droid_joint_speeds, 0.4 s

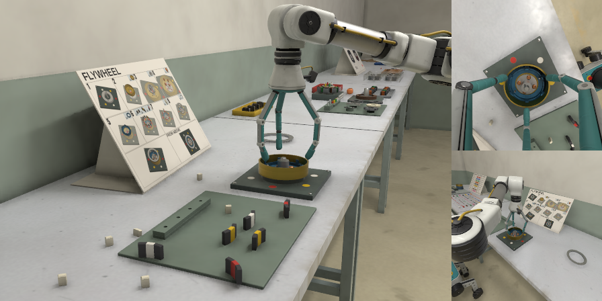R joints 63 73 -46 118 86 -104 -79, 511 -414 67, 0 0 -100, -50 86 0, 98, tips 0 -56 199, 48 28 199, -48 27 200. Torso joints 256. Base. Camera 207 598 356, 39 -88 -26, -91 -41 0

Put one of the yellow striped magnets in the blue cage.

[0.02, 0.00, 0.02, 0.01, 0.02, -0.02, 0.01, 0.43, 0.000, 0.000, 0.000, 0.000, 0.000, 0.000, 0.000, 0.000, 0.000, 0.000, 0.000, 0.000, 0.000]
